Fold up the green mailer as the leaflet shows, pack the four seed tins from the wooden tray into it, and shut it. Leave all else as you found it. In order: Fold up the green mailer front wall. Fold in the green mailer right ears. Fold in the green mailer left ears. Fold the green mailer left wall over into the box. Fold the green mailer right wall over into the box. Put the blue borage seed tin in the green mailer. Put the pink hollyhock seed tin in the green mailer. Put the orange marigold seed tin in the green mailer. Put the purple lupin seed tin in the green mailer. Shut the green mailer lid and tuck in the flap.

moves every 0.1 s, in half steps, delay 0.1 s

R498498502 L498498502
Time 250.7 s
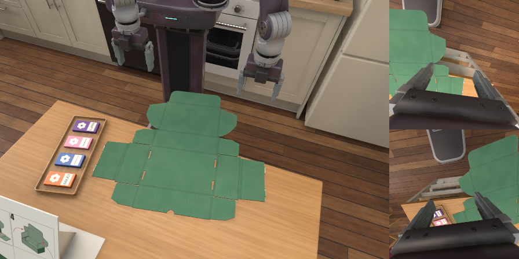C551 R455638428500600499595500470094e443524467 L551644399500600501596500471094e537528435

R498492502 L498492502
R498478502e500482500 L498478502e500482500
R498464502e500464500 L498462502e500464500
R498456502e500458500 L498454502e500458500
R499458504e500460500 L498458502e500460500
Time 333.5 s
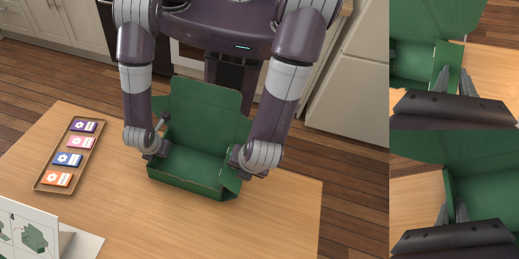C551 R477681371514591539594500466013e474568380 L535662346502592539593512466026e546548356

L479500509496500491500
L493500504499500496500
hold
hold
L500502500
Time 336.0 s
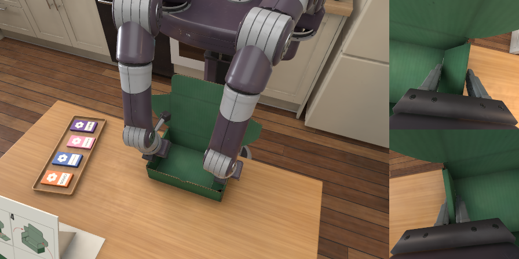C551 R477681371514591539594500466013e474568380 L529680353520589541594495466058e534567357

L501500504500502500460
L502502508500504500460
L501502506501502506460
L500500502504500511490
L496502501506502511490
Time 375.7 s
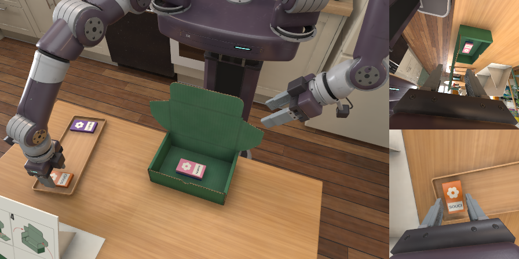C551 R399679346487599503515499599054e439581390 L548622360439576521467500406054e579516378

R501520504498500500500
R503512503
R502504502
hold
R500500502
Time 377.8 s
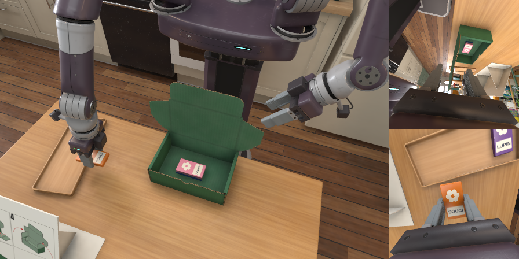C551 R435664357486599503525501597045e458544386 L548622360439576521467500406054e579516378

R624474533502510500500
R625478520502508500500
R627486501502506498500
R628494485
R628498478500502498500
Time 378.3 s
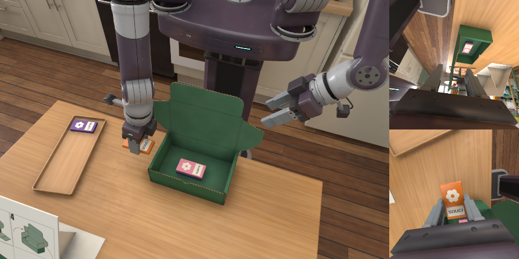C551 R466658362486599505532500595045e477537386 L548622360439576521467500406054e579516378

R628502476500502498500
R620518476
R606538477
R565554486
R523562495
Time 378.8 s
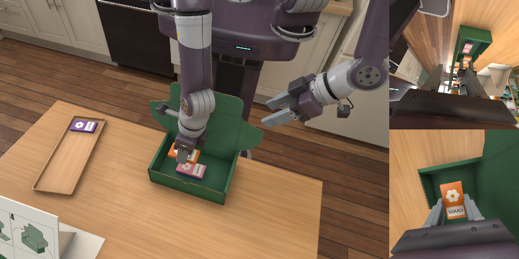C551 R499662355486599505533499595045e500544384 L549622360439576521467500406054e579516378

R502556500
R498542500
R498528502
R500520502
R500510502
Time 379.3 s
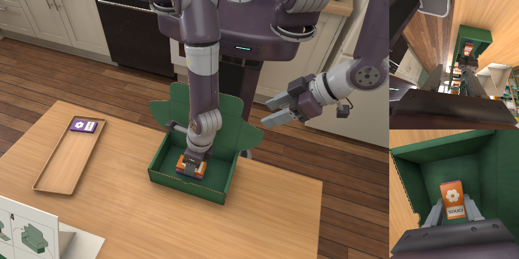C551 R502675354487599505533499595045e502556381 L548622360439576521467500406054e579516378

R498502502
hold
hold
R498500502500502500513
hold
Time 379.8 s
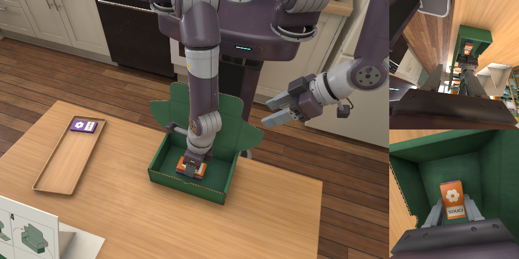C551 R502677354487599505533500594045e502557380 L548622360439576521467500406054e579516378

hold
hold
R498496502
R498494502
R500476502
R500448502
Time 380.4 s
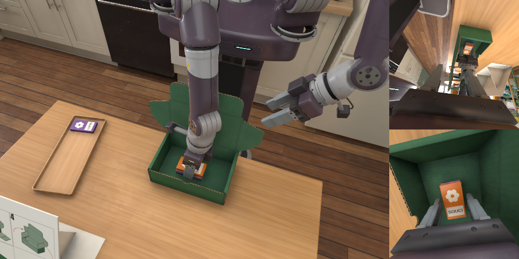C551 R502677354487599505533500594058e502557380 L548622360439576521467500406054e579516378

R498438502
R498448502
R471458506
R423456515500498500500
R386464523500496498500
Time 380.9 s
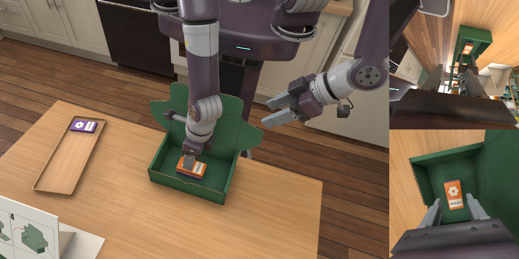C551 R500664354487599504533500594058e500545383 L549622360439576521467500406054e579516378

R371480530
R366494535502496498500
R369498537
R372500542500494498500
R377504555497492497500
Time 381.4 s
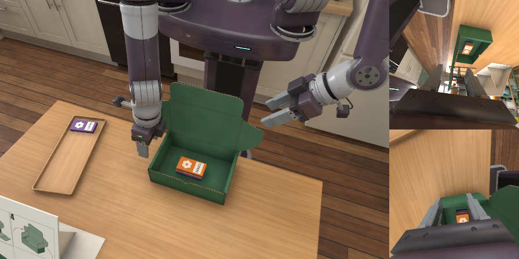C551 R466659362490599504530499595058e475538386 L548622360439576521467500406054e579516378

R381508567499492496500
R384508570499490496500
R385508572499490494500
R387510574499490494500
R387510574499490494500
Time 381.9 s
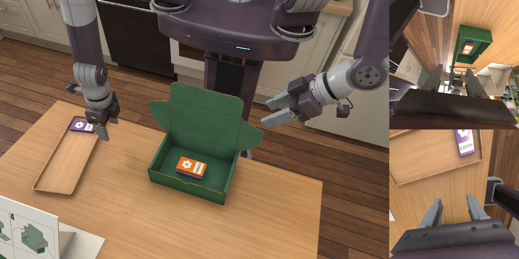C551 R434661379495600502522499598058e447537396 L548622360439576521467500406054e579516378

R387510574499490496500
R401524564499492496500
R430548546500494498500
R461550527500496500500
R484532512
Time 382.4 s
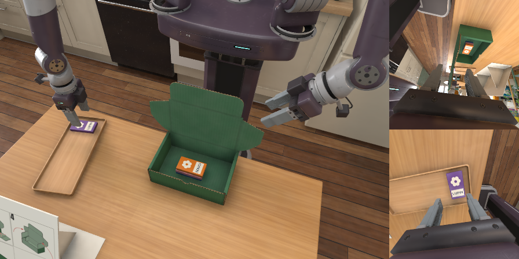C551 R407668396501600500514499599058e426545410 L548622360439576521467500406054e579516378

R497512503
hold
hold
hold
hold
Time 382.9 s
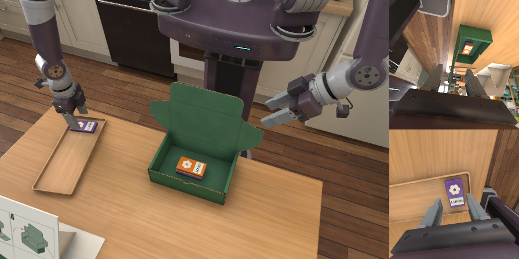C551 R405672398500600500513499599058e423549411 L548622360439576521467500406054e579516378

R503524503
R505546503
R502544502
R500530502
R501520504
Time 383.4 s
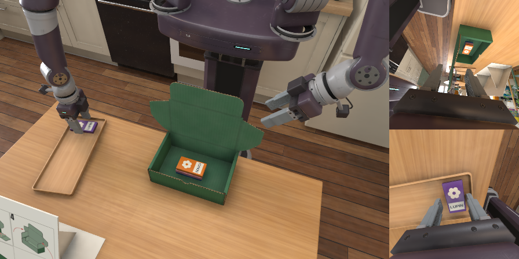C551 R405681398500600501513499599058e422557410 L548622360439576521467500406054e579516378

R502512502
R502504502
hold
hold
R500498500498500500460
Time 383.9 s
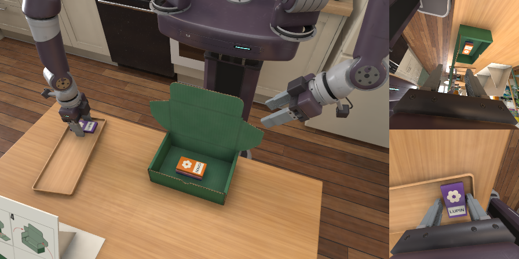C551 R406683398500600501513499599058e422559410 L548622360439576521467500406054e579516378

R500498500498500500460
R500498502500500500460
R502498502500500500490
R502490502500500500490
R500474502500500500490
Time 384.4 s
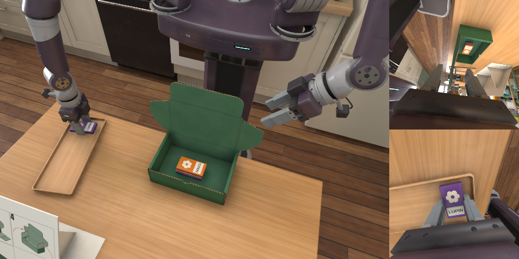C551 R406683398500600500513500599045e422558410 L548622360439576521467500406054e579516378

R516454490500502500500
R547438471500506500500
R578438453500508500500
R600454440502508500500
R608466432502510498500
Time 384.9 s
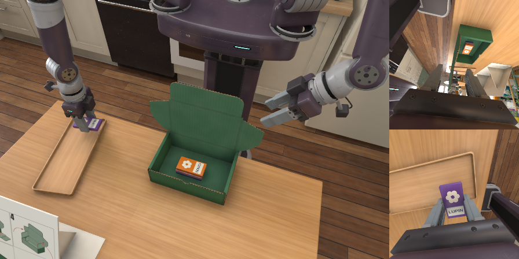C551 R417670390499600500518500598045e429547405 L548622360439576521467500406054e579516378

R608470430500510498500
R610470433500510498500
R610470433500512498500
R611472435500510498500
R614474441500508498500
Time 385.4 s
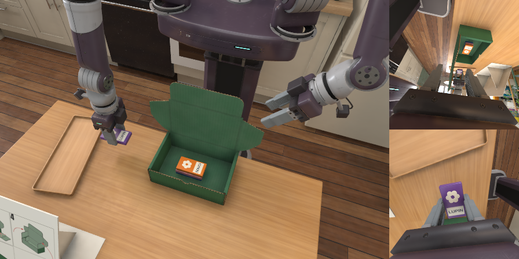C551 R446662371499600500528500596045e453539392 L548622360439576521467500406054e579516378

R620482451500508498500 L489510504
R627492462 L467528507
R629496470500502498500 L453542510
R629498474500502498500 L452550513
R626510477 L456552516
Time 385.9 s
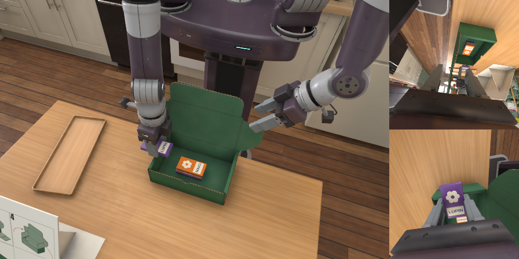C551 R483659358499600500533500595045e484537385 L540631362439576522466500406054e574522373

R620530476 L457550518
R588544481 L457550519
R541550493 L457552518
R508546500 L464540514
R498536502498502498500 L481518508
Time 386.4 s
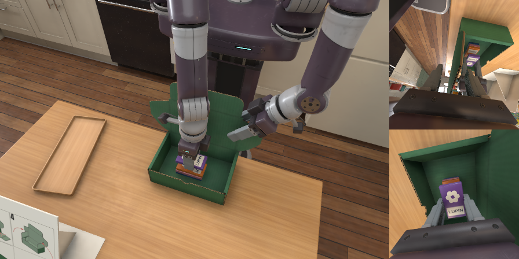C551 R502669354500600501533499595045e497547382 L530644365439576522466500406054e567531369

R499526504
R501518504
R501512504
R500506502
hold
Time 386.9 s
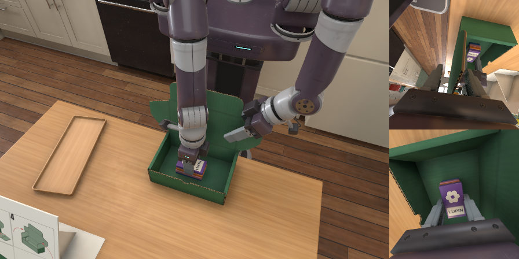C551 R502674354500600500533500594045e497553381 L529645366439576521467500406054e566533368

hold
L498498502
hold
hold
L498496502
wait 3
R498502502500500500513 L498500502500500500460
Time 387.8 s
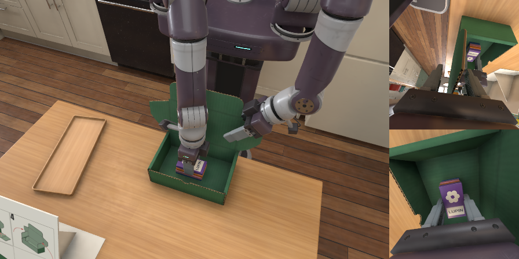C551 R502674354500600500533500594045e497553380 L528645366439576521467500406054e566533368

R498500502 L498502502500500500460
R498498500 L498500502500500500460
R498490502 L498498502500500500484
R498464502
R498440502
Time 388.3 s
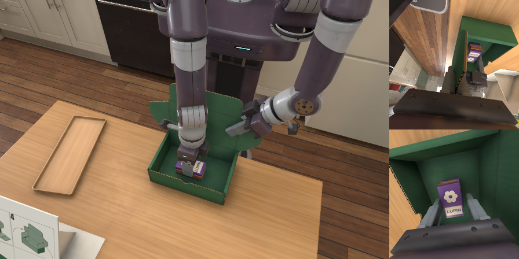C551 R502671354500600500533500594058e497550381 L528645366439576522467500406007e566533368

R498450502 L499498504
R493470506
R460466515498500492500
R425452524496500480500
R417458534492500473500
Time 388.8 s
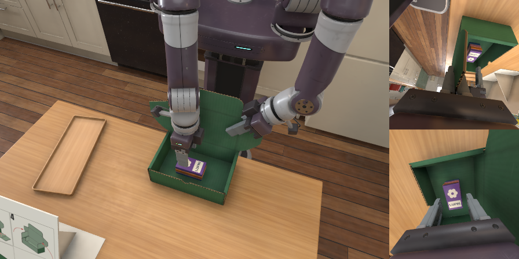C551 R494659357507600498533500594058e488538385 L528645366439576522466500406007e565533368

R424470539489500470500
R429476542489500468500
R422474547485500460500
R413470553484498456500
R406466557484498454500
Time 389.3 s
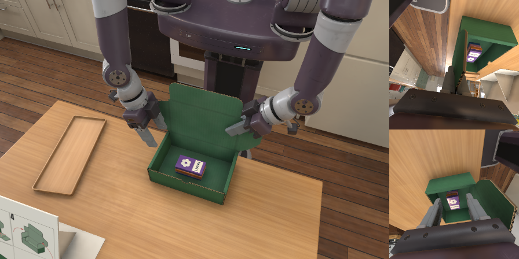C551 R474652367536592487534500594058e465534395 L528645366439576522467500406007e566533368

R415468563484500456500
R455474585489500470500
R500480606496498482500
R538484608
R561488595502498498500
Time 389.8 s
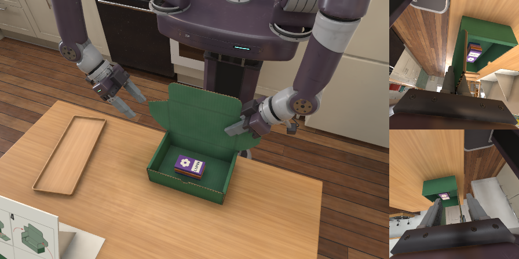C551 R461645389560577478534501594058e440535413 L528645366439576522467500406007e566533368

R576494549
R574498502
R539500473
R502500461
R493498457e514508487 Le500500498
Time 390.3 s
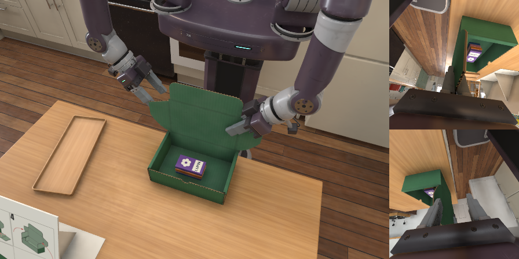C551 R476644394561577479534500594058e450533419 L528645366439576521467500406007e565533368

R499498457
R512498461
R523498462
R527500464
R532500467
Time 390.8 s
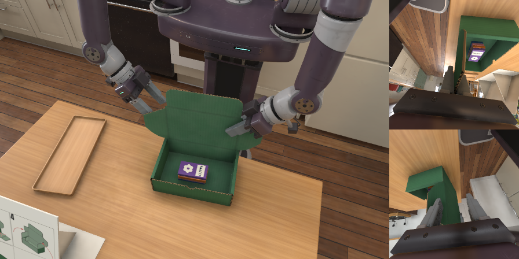C551 R477644383561577479533499594057e454535414 L528645365439577520469500405009e566533368

R537500472
R540498479
R539498492
R536500505
R522500508
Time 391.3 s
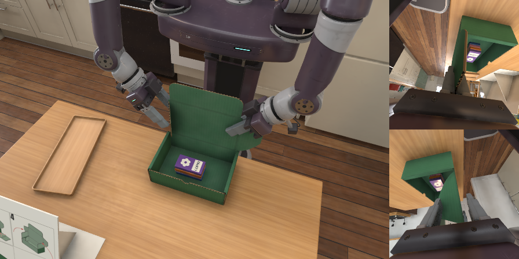C551 R487644377561577479534500594058e462535410 L528645366439576521467500406007e566533368

R511498504
hold
hold
R503500503500500500460
R509498504500506500460
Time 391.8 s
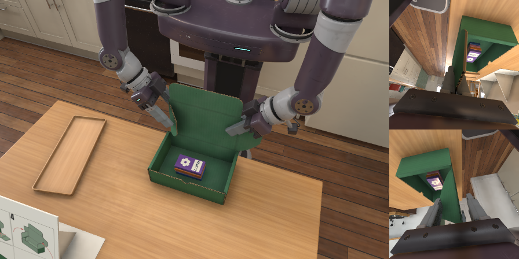C551 R489644377561577479533500594058e462535410 L528645366439576522467500406007e566533368

R513498505500510500460
R509498504500508500477
hold
hold
R502500500
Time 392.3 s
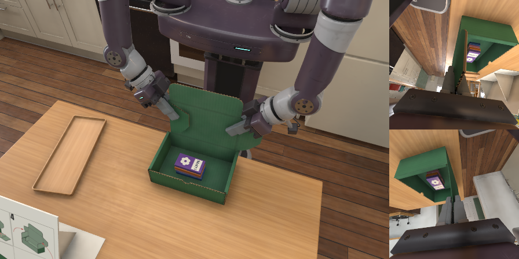C551 R490644378560576476538499592008e464534411 L528645366439576522467500406007e566533368

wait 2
L498498502498500500540
L498498502498500500540
L498500502500500500540
L500500502
hold
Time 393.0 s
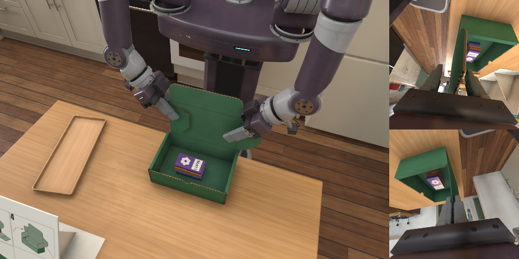C551 R490644377560576476538499592008e464535411 L528645366439576522467500406054e566533368

hold
L527498492
L577494475
L612492461
L625492461
L607498493
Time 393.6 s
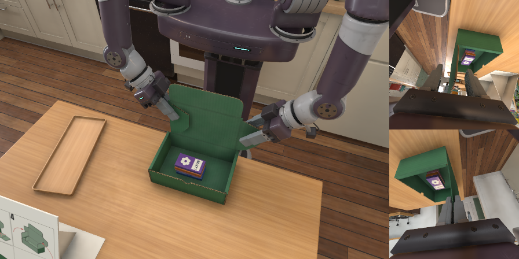C551 R490644377560576476538499592008e464535411 L542644361438576521467500406054e577533366

L576508549
L522510575
L464504563
L443500529
L461500488
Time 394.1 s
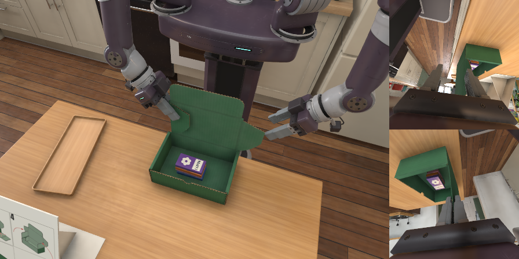C551 R491644377560577476538500592008e464535411 L555645369438576521467500405054e586534372

L478498464
L479498460
L471498469
L462496477
L456496487
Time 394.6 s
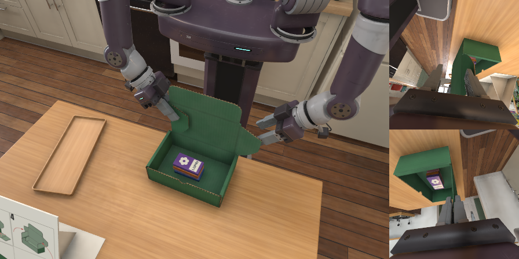C551 R490644377559577475540500592008e464534411 L545645362439576522467501406053e578535369

L453498492
L452498496
R507498505500494498500 L451498502
L455498512
L464498524
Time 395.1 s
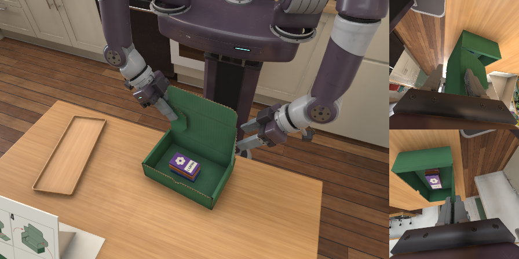C551 R489644377558577474541500591010e464534412 L535645359440577521468500405054e571535369

L477500525
L489498515
L496500509
hold
hold
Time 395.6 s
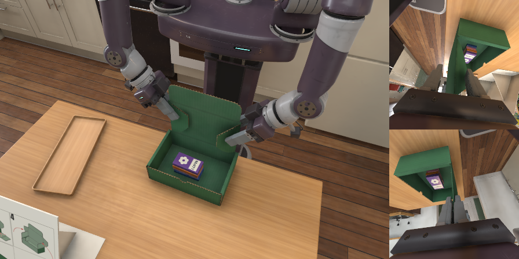C551 R490644378559577475539500592008e464534411 L529645363439576521467500406054e567535371

hold
L491498504500500500460
L484498503500498500460
L489498504500498500460
L495498503500500500492
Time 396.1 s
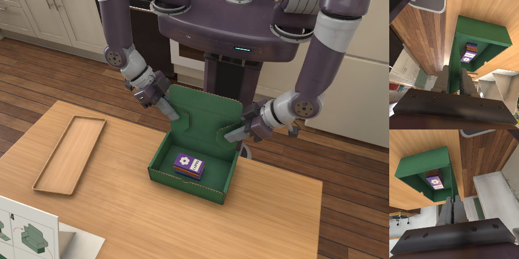C551 R490644377559577475539500592008e464535411 L528645363439576521468500405016e566535371

L498498502498500500494
L498498502498500500495
L498498502500500500495
hold
hold
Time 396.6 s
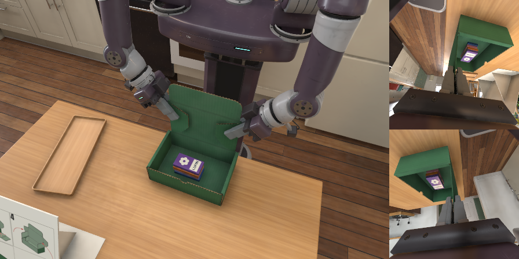C551 R490644377559577475539500592008e464534411 L527645363439576521468500405009e566535371

hold
L498500500498500500540
L498500500498500500540
L498498502500500498512
hold
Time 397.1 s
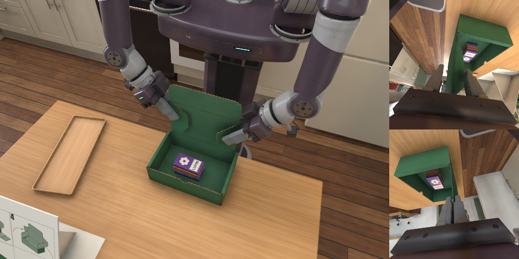C551 R490644377559577475539500592008e464534411 L527645363438576521468500405049e566535371

L513480493
L538448475
Re499500496 L557424471496502493500e532442536
L568416481492506481500
L557424510489508468500
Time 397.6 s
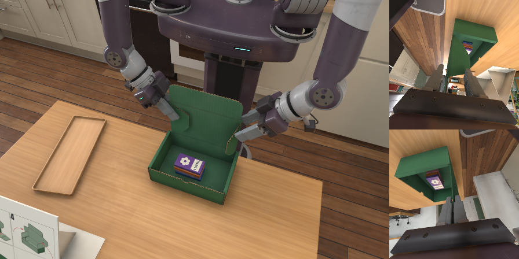C551 R491644377560576476538500592008e464534411 L536633358442579520468500405050e570527375

L535438550486508454500
Re500500502 L503454571483506450500e464418600
L465470575485504458500
L434484565487502468500
L414494549491502477500
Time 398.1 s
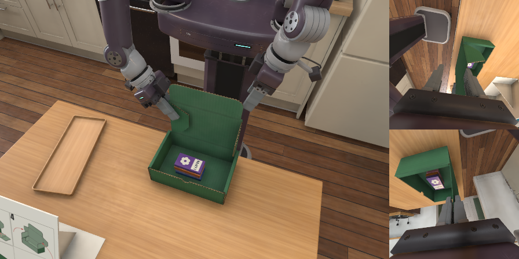C551 R490644378560576475538500592008e464535411 L535620374479597508463499407050e562505401

L406496539494502483500
L402496538494500483500
L400496540494500483500
L400496540495500485500
L419496522496500489500
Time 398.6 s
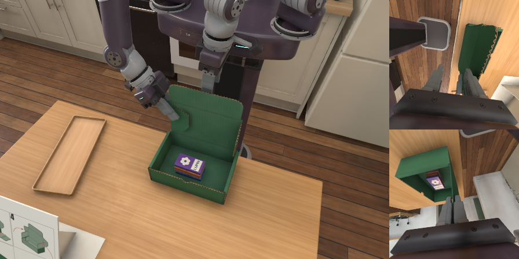C551 R490644377559577476538500592008e464534411 L511620383496600502463500407050e548504404

L452494488
L478498464
L487508458500500502500
L486518462
L487526468
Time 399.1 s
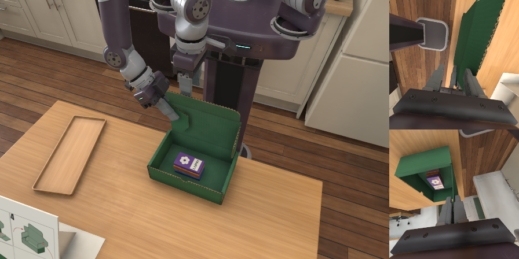C551 R490645377560576476539499592008e464535411 L500621378500600501463501407048e538508401

L488534474
L491538479
L492538483
L495534487
L496524489
